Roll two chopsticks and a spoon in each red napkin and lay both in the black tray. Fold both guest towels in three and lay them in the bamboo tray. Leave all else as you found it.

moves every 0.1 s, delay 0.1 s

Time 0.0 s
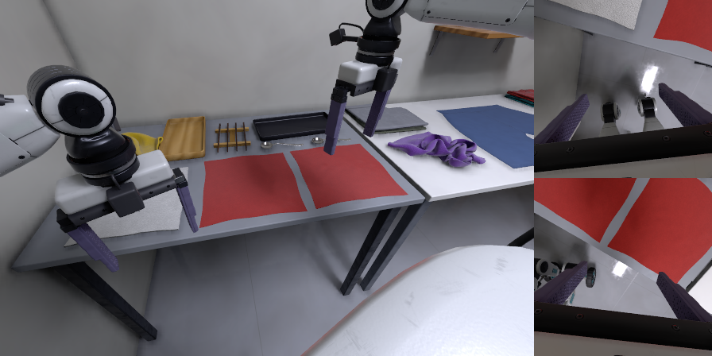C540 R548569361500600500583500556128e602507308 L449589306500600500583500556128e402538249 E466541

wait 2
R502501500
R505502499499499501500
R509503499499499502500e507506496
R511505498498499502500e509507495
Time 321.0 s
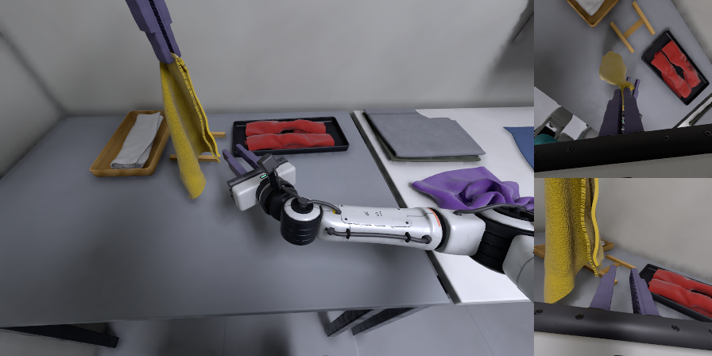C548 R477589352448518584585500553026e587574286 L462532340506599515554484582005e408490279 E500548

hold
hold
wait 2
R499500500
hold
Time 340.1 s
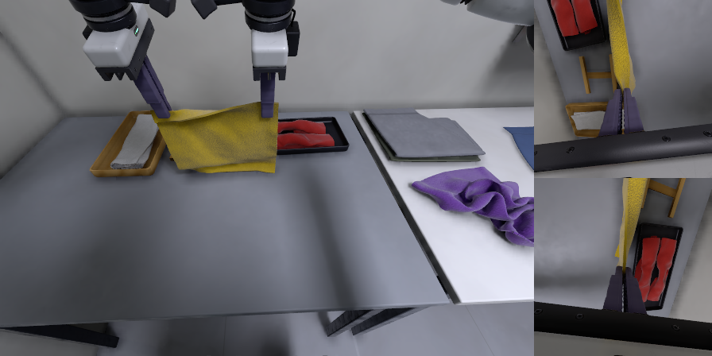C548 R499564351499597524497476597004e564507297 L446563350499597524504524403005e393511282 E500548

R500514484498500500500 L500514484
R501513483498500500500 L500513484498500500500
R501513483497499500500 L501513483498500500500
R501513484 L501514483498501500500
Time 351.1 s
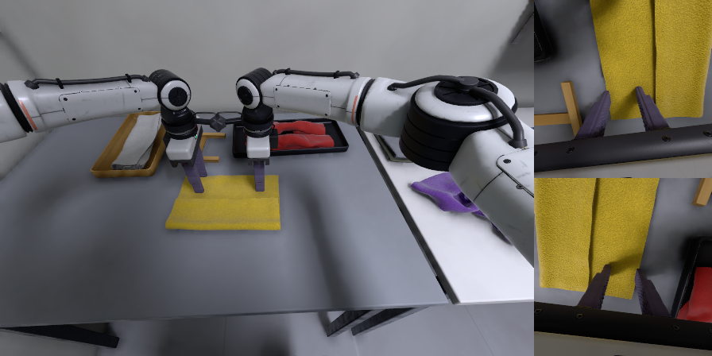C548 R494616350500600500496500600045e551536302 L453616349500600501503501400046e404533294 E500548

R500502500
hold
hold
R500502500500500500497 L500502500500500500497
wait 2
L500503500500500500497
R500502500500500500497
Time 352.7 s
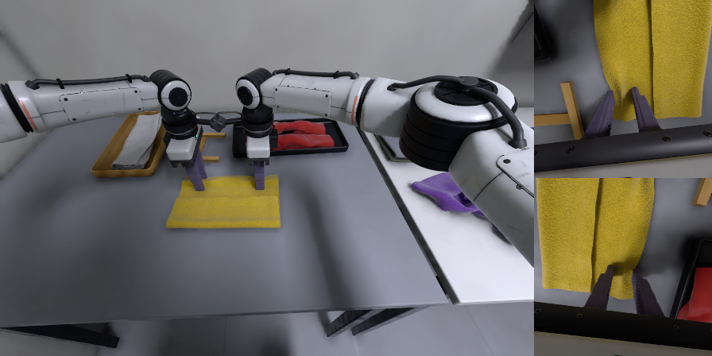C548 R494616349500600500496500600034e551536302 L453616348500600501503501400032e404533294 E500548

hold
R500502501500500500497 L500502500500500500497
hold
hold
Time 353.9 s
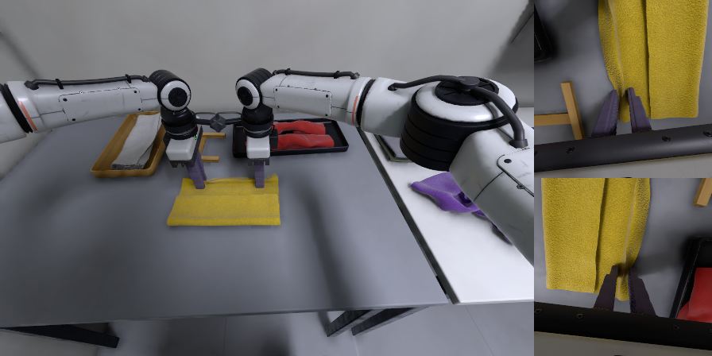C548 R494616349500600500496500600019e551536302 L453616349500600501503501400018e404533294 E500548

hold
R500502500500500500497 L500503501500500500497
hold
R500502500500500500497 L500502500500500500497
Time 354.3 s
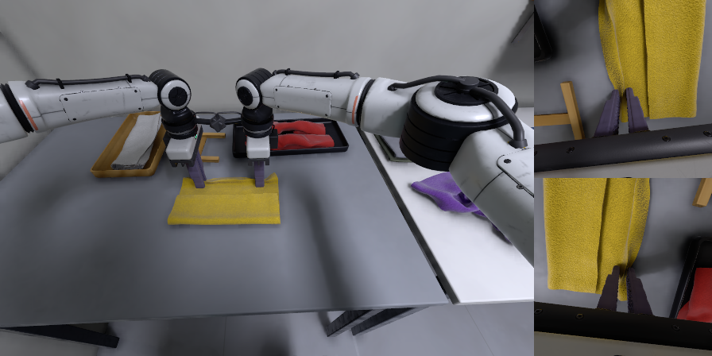C548 R494616349500600500496500600014e551536302 L453616349500600500503500400013e404533294 E500548

hold
R500502501500500500497 L499503500500499500497
hold
R500502500500501500497 L499502500500500500497
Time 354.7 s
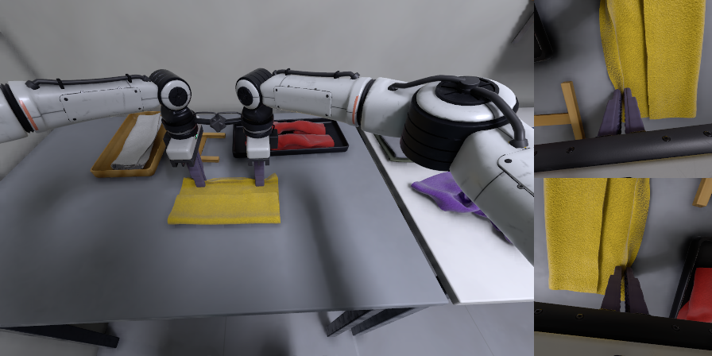C548 R494616349500600500496500600007e551536302 L453616349500600501504501400006e404533294 E500548

hold
hold
hold
R501501500 L499501500
R500499500500499500507 L499499500500500500507
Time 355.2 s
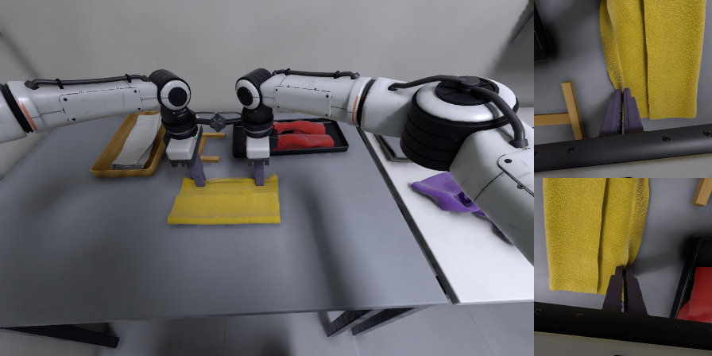C548 R494616349500600500497500600005e551536302 L453616349500600501504501400004e404533294 E500548

R500495500 L499496499
R500492500501500500500 L500492499501500500500
R500489499502501500500 L501489498503500500500
R500488498504500500507 L500488498504500500507e494488496
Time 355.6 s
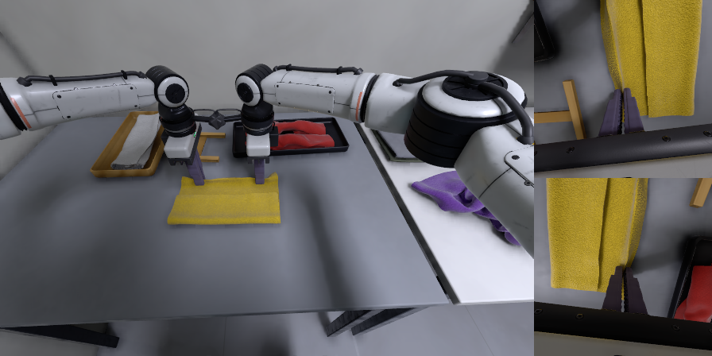C548 R494613349500600502497498600005e552534302 L453613348500600503503503400005e402532293 E500548

R500489496506500500500 L500489497505500500500e490489493
R501490495507500500500 L500490495506500500500
R501491493507500500500e513484499 L500491493508500501500
R500491492508500501500 L500492492509500501500
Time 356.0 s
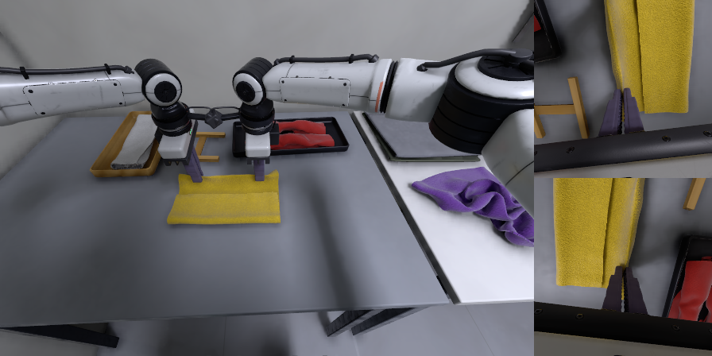C548 R494608347500599512497488599005e558527302 L453608346499599513503513401005e397527289 E500548

R500493492508500501500 L500493492509500500500
R500494491508500500500 L500495491508500500500
R501496490508500500500 L500496491508500500500
R501497490509500500500 L501497490508500500500
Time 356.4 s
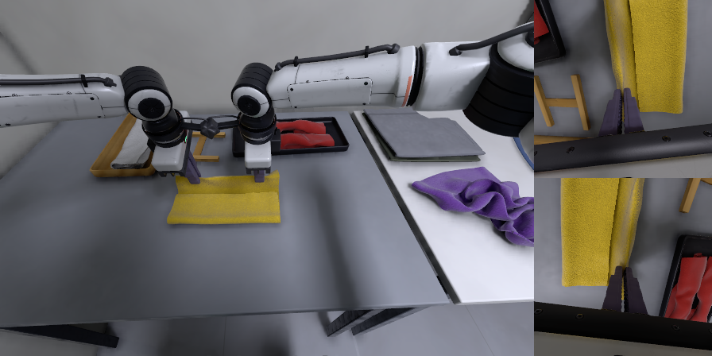C548 R494605343499597524497476597005e563523301 L453605342499597524503524403005e393525286 E500548

R501499490509500500500 L501499490508500501500
R500500490508500500500 L500500489508500501500
R500501490508500500500 L499501490509500500500e493499493
R501502490509500500500e500491498 L500502490509500500500e493499494
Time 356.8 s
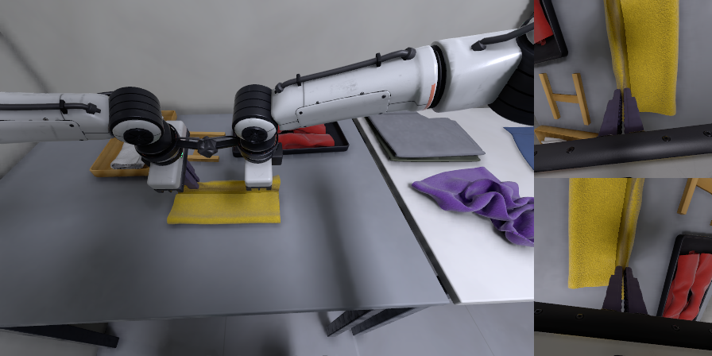C548 R495605339499593536497464593005e565519300 L453605338498593537503537407005e389525283 E500548

R501504490509500500500 L501503490508500500500
R500505490508500500500 L501505490508500500500
R500505490507500500500 L500506491508500501500
R500505491507500500500 L500506491508500501500
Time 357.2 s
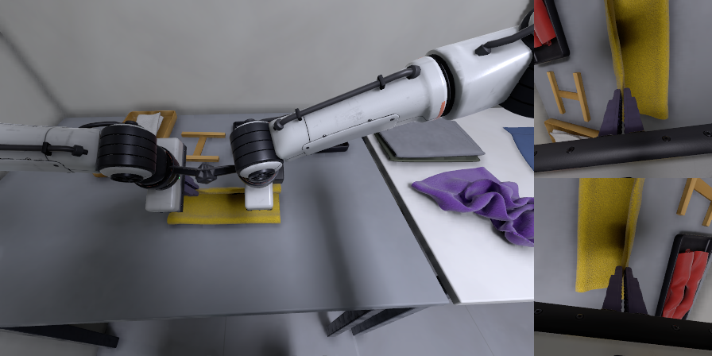C548 R495607334499587549497451587005e564517300 L454607333498587550503550413005e386527280 E500548

R501506492506500500500 L500506492506500500500
R500506493505500500500 L500505493505500500500
R500504495504500500500 L500504495504500500500
R500502497 L500502497
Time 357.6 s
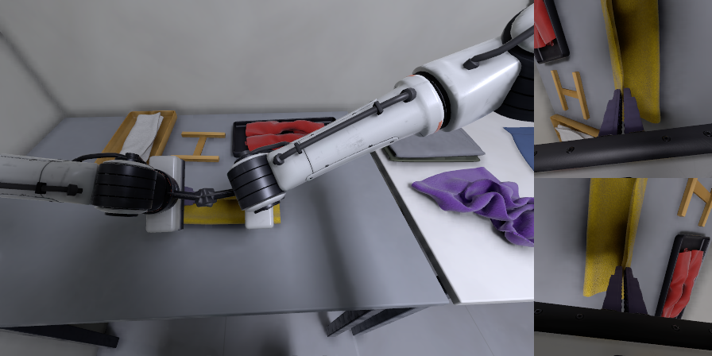C548 R495609331498583556497444583005e562518300 L454609330498582557503557418005e385530280 E500548

R500501499501500500500
hold
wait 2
R500500500500500500540 L501500500500500500540
R500499500499500500540 L500499500500500500540
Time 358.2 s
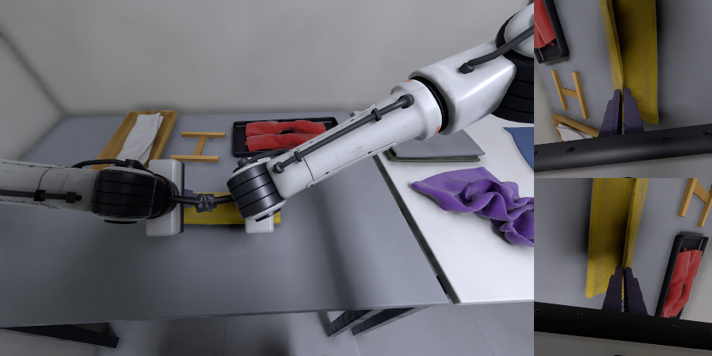C548 R495609331498582557497443582005e562518300 L454609330498582557503557418005e385530280 E500548

R500498500498500500540 L500498500499500500540
R500496500497500500537 L500497500497500500540
R500495500497500500500 L500496500496500500540
R500495499496500500500 L500495500496500500526
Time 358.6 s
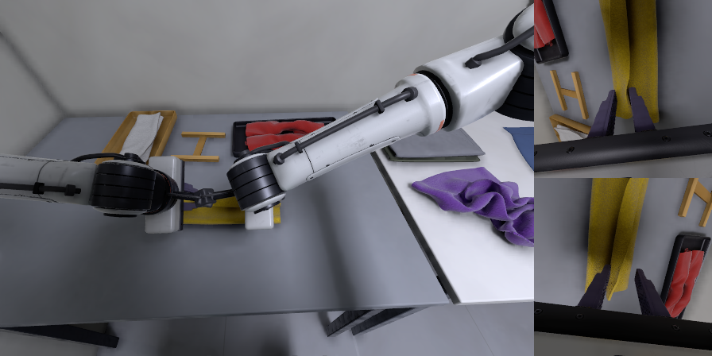C548 R495608331498584554497446584045e563517300 L454608330498584554503554416045e385529280 E500548

R500496499494500500500 L499496500494500500500
R500496500492500500500e505495498 L500497500492500500500
R500497500489500500500 L500497500489500500500e504490502
R500498500487500499500 L500497499487500499500
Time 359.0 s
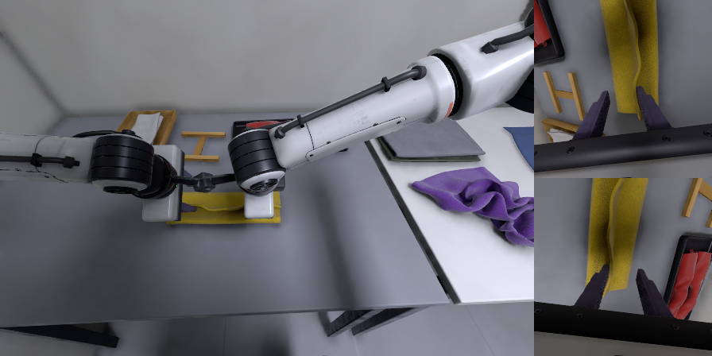C548 R495606330499590543497457590050e565515299 L454606330498590543503543410050e386525280 E500548

R500499499487500500500 L501498499487500499500
R500499499488500500500 L500499499488500500500
R500499499491500500500 L500499499491500500500
R500500499494500500500 L501499499494500499500
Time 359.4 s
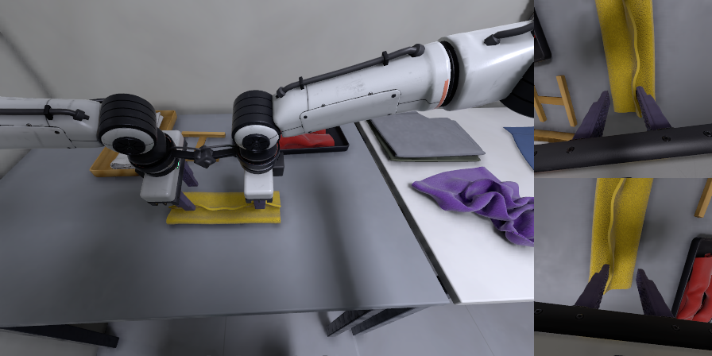C548 R495605330499597526497474596050e566518300 L454605329499596527503527404050e387524281 E500548

hold
hold
hold
R500500499499500500500 L500501499499500500500
R500501498498500500500 L499502498
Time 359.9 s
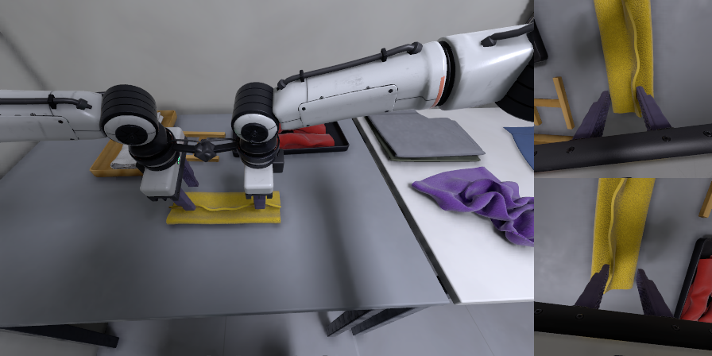C548 R495605330499597524497476597050e566518300 L454605329500597524503524403050e388524282 E500548

R501503496497500499500 L500503495497500500500
R501504493495500499500 L500504492495500500500
R500505490493500500500 L500505491493500500500
R500505489493500500500 L500505489493500500500
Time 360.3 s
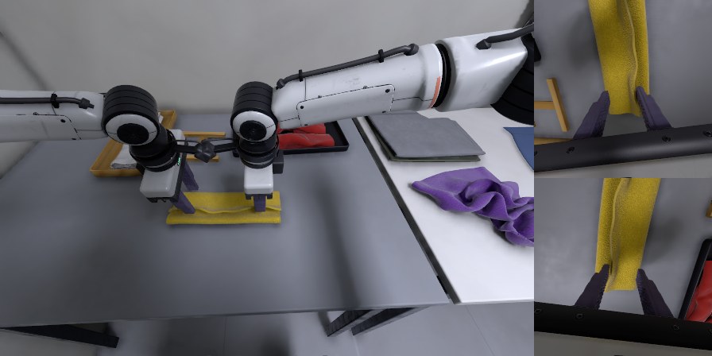C548 R495606328500598519497481598050e566520300 L454607327499598520503520402050e388524282 E500548

R500505489493500500500 L501505489493500500500
R500505489493500500500 L501504489493500500500
R501505489493500500500 L501504489493500500500
R501504489494500500500 L501504488494500500500e501499501
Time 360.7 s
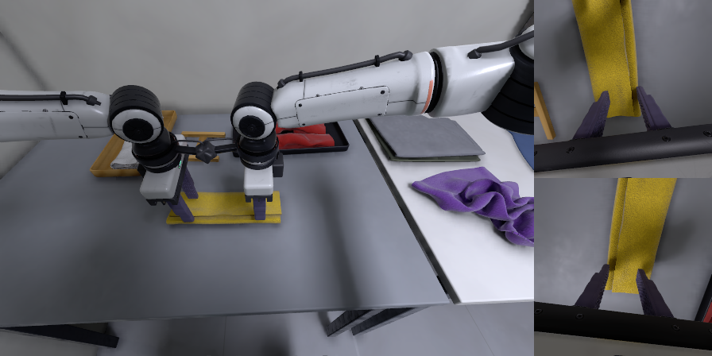C548 R495608323500600508497492600050e566522301 L454609322499600509503509400050e389525283 E500548

R500503489495500500500 L500504488495500500500e500499500
R500503489497500499500e499499500 L500504489496500500500e500501500
R500504491498500499500e499498500 L500504490e499501499
R500503493499500500500 L500503492
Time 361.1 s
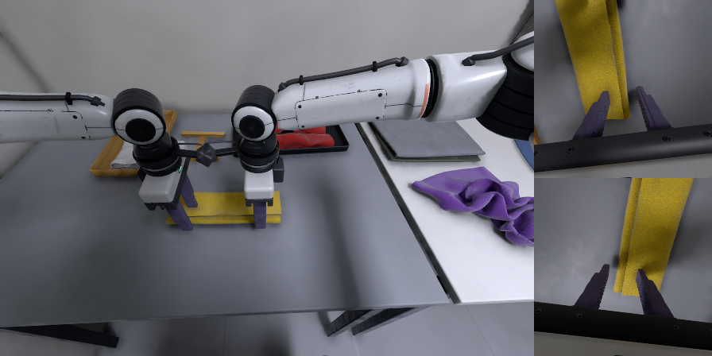C548 R495610318500600501497499600050e566524301 L454610317500600501503501400050e389525283 E500548

R501502495 L500502495
R501501497 L500501497
hold
hold
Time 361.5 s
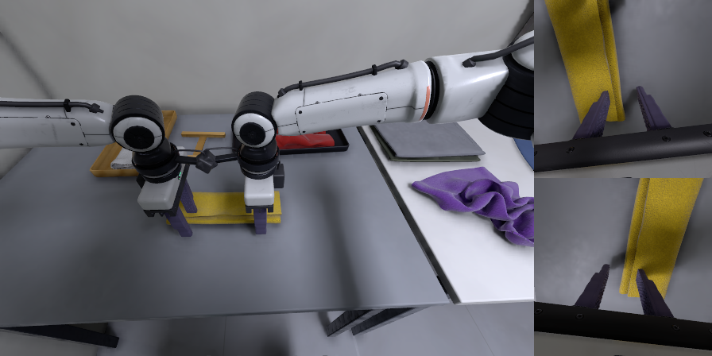C548 R496611316500600500497500600050e567524301 L454611314500600501503501400050e389526283 E500548

hold
R500498499 L500499500
R500496499 L500496499500501500500
R500492499 L500491499500503500500
R501488499 L500488499500505500500
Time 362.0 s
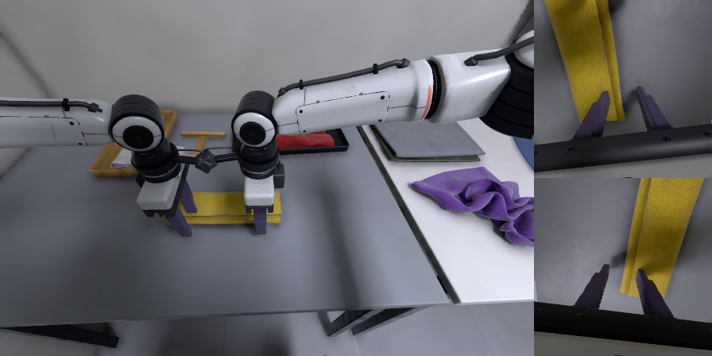C548 R496610315500600500497500600050e567523301 L454610314500600501502501400050e388525282 E500548

R504485499 L499487500500508499500
R506485500 L498487501500510499510
R510486501 L498491502500512500500
R514488502 L498494503500514499500
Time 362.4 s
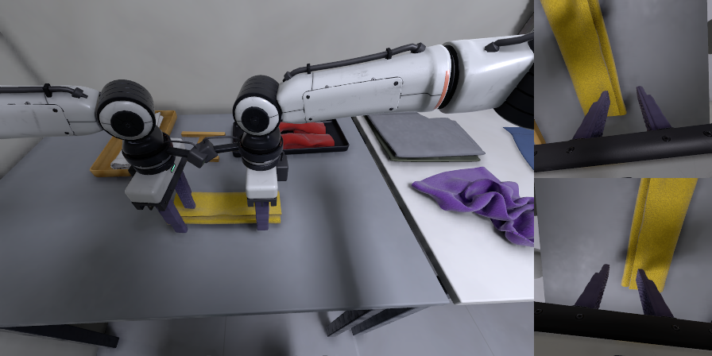C548 R498604315500600500497500600050e570520300 L454605314501600501489501401053e387523281 E500548

R516489503 L497495504500515499500
R517490503 L496496504501515499500
R518490503e515493495 L497497504501516499500
R518490503e515492494 L497497504501516499500
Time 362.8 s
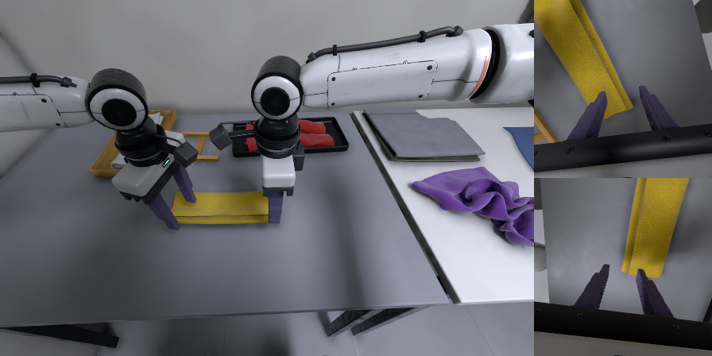C548 R505599316500600500497500600050e578517298 L452603316502600501466502406060e385524279 E500548

R518490503 L497496505500516499500e497498497
R518490503 L497496505500516498500e499498498
R518490503 L497496505501515498500
R518490503 L497497504501515499500
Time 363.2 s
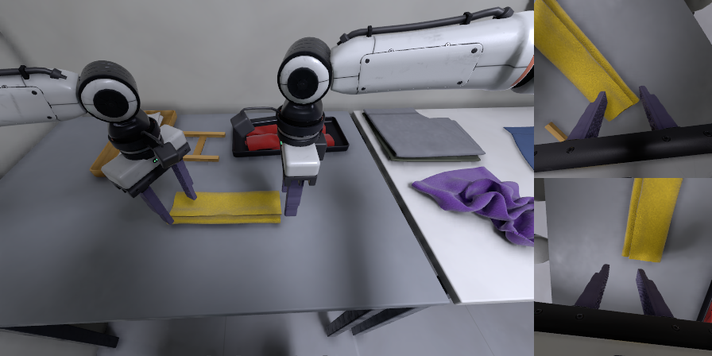C548 R513594318500600500497500600050e585515295 L451601318505600501444503417060e384523278 E500548

R518490503 L497497504501516499500
R518491503 L497498505501516499500
R518493502 L497500505501515499500
R518494502 L497501505501515499500
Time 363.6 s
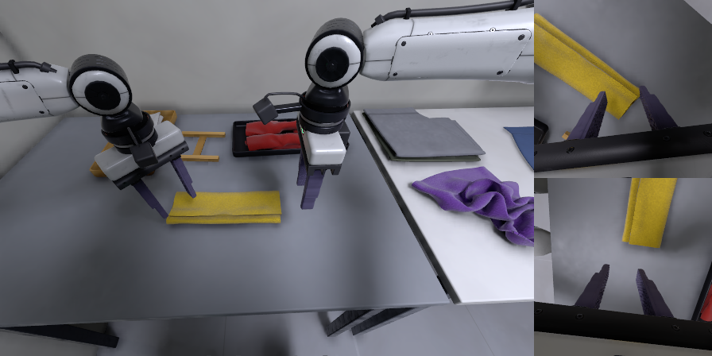C548 R520590319500600500496500600050e590514293 L450600320507600501428505431060e383524277 E500548

R518495501 L497502505501515499500
R518495501 L497503505502515499500
R519495501e514496491 L498503505502515499500e498500498
R519495501 L498503505502515499500
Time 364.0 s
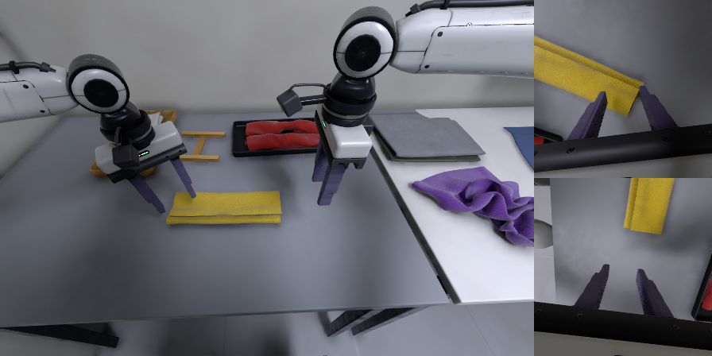C548 R528588320500600500496500600050e597514289 L449601322509600501414508450060e383526277 E500548

R519496500 L498503505502515499500
R519496500 L497503505501515499500
R518495501 L497503505501515499500
R518495501 L498503504502515499500
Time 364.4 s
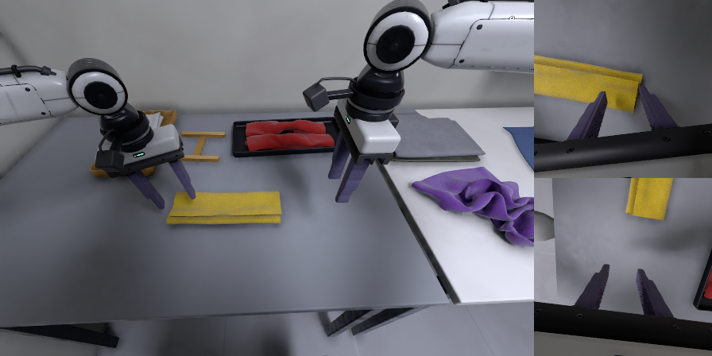C548 R536586320500600500496500600050e603514285 L448602324510599501405510471060e382527277 E500548

R517496501 L498503504502513499500
R514497500 L498503504501511499500
R510498500 L498502503501508499500
R506499501 L499501501501505500500
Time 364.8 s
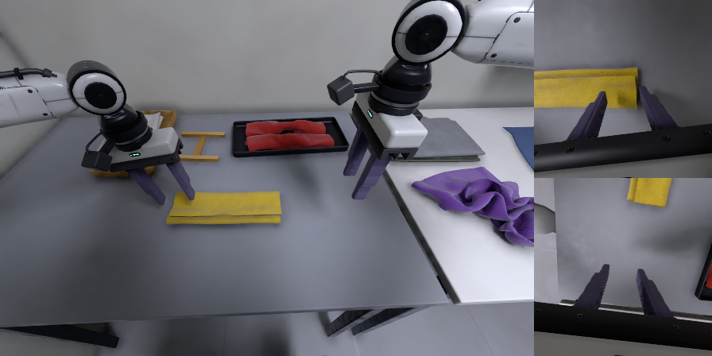C548 R543584320500600500496500600050e608514281 L447603326512599501401512492060e382528277 E500548

R503499500
hold
R500500500
hold
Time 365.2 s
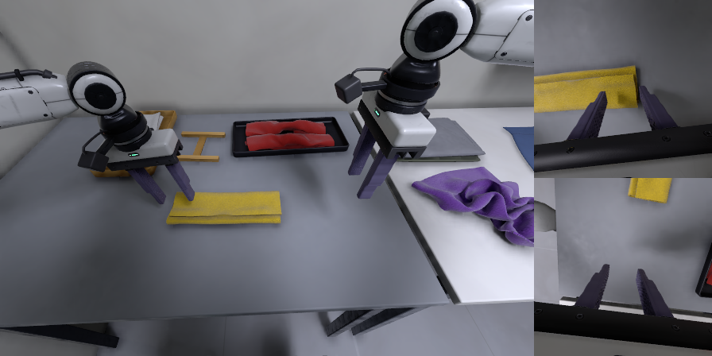C548 R545584320500600500497500600050e609515280 L446604326512599501401512496060e382529276 E500548

L500500501
L500501501
L500503500
L500507500
L500510501
